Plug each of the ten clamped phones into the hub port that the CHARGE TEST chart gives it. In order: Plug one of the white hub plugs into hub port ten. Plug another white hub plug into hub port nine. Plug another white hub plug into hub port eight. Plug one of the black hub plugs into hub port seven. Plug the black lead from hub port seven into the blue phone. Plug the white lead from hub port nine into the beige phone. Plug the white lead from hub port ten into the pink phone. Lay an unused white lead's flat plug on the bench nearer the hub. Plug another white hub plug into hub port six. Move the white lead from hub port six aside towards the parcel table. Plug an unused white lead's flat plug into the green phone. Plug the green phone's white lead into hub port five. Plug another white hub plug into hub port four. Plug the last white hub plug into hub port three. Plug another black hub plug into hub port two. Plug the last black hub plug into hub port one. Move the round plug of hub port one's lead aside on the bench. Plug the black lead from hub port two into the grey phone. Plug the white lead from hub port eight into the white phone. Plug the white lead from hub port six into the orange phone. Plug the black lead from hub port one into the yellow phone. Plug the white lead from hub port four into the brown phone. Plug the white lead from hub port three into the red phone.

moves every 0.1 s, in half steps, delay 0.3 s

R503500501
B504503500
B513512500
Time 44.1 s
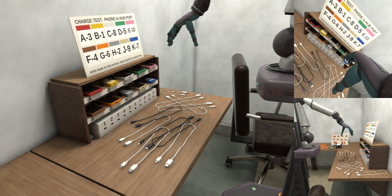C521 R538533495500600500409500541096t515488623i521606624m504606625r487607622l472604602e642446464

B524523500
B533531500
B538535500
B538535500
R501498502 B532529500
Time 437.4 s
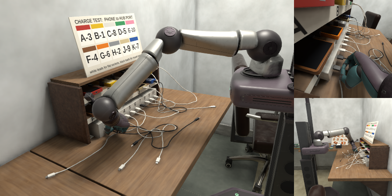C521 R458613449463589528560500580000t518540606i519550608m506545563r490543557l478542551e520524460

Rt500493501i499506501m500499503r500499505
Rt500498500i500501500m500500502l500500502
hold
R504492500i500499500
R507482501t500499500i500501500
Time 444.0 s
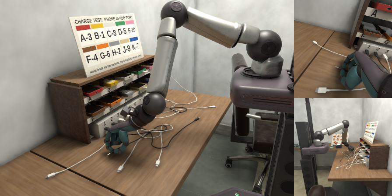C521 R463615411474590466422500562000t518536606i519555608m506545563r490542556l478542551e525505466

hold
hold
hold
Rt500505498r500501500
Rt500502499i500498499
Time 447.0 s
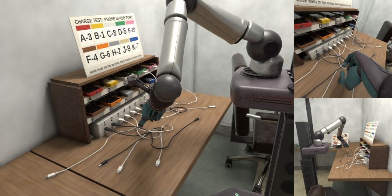C521 R494592429456589514532501595006t518532606i518562608m506543574r490541566l478539559e530491459

R572490552501586502500
R571490555500584500500
R572492556502584499500
R570494557502584499500
R571496559502586499500e523492579
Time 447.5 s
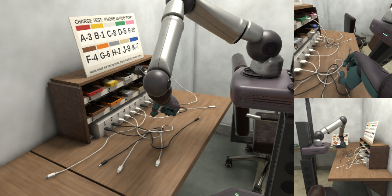C521 R510589441473588539582500557006t518532606i518562608m506543574r490541566l478539559e531491467

R570498562502584499500e532488587
R572504565502584499500
R573510567502582499500
R573524567500582500500
R571540568500580500500
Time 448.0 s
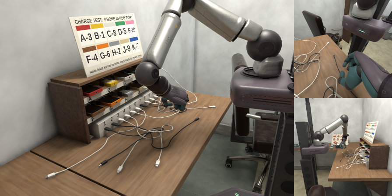C521 R527588454502587549600500497006t518532606i518562608m506543574r490541566l478539559e537488483

R566562562502578499500
R557580553502572499500e537554601
R544588540500556500500e524572590
R530586527500536500500e511570567
R518562515500518500500
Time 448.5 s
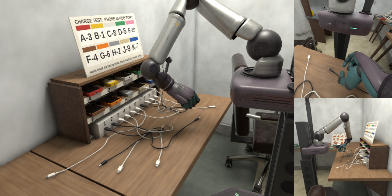C521 R543597468530587540580500440006t518532606i518562608m506543574r490541566l478539559e547490503

hold
R504510503
hold
hold
R502498499
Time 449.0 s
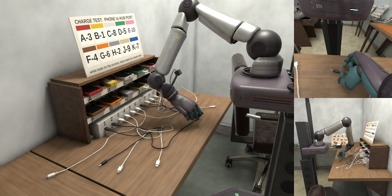C521 R548611473539586533565500424006t518532606i518562608m506543574r490541566l478539559e548499512

hold
hold
R501498497
hold
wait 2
R512518509499496503500
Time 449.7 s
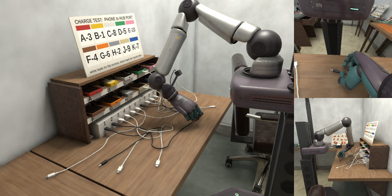C521 R548611472539586533565500424006t518532606i518562608m506543574r490541566l478539559e548499512

R522536520499490503500
R523544522
R519538517
R510526510
R507514505
R503506501
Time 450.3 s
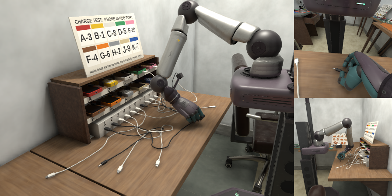C521 R551616475536587534568500427006t518532606i518562608m506543574r490541566l478539559e547503513

hold
Rt500505500i500495500
hold
Ri500495500
Rt499502500i500495500
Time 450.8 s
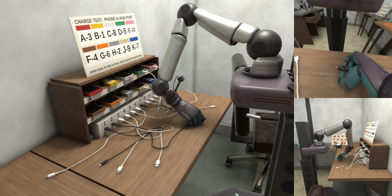C521 R552619476536587534568500427005t518532606i518561608m506543574r490541566l478539559e547504513

Rt499498499i500499499
Rt500503497i501495497m500500498r500500498l501500498
Rt501507495i502493495m500500497r500500497
Rt501509496i502492496m500500497l501500497
Rt500509496i501491496m500500497r500500497
